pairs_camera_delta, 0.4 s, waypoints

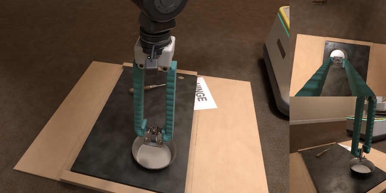R 29 103 651, 2 71 71, -97 -16 19, 52. Camera 681, -2 -72 -69

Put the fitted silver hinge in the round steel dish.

position x=+1 y=+11 z=-2 rotation rx=-1.0 ry=+0.1 rz=+0.1 grip=-10
